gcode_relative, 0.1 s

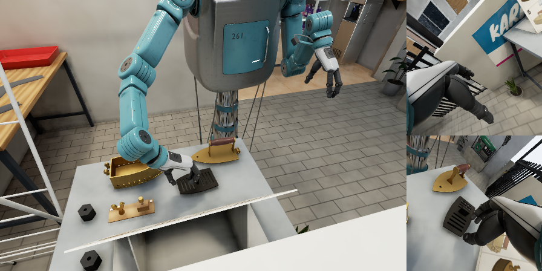R 453 -393 69, 1 0 -100, 14 99 0, 38, tips 15 20 124, 21 73 125, 4 73 125. L 368 180 241, 0 0 -100, -100 0 0, 96, tips 15 12 123, 21 -106 124, 4 -106 125. Base. Camera 876 -486 618, -71 28 -65, 37 93 -1

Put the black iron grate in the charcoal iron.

T1 G91 G1 X-4.9 Y13.6 Z1.6 A0.0 B0.0 C1.1 S38.0
